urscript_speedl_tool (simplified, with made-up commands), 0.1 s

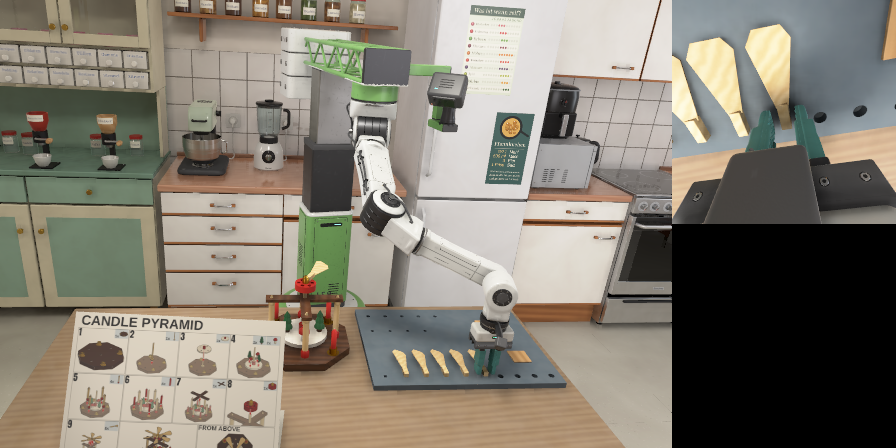R 432 800 1106, 0 100 0, 100 0 10, 26. Base. Camera 834, 2 36 93, 100 -6 0

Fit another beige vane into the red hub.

speedl(in_tool([-0.003, 0.000, 0.003, 0.00, 0.00, 0.00]), a=5)
rq_move(255)
set_base([0.000, 0.000, 0.00])
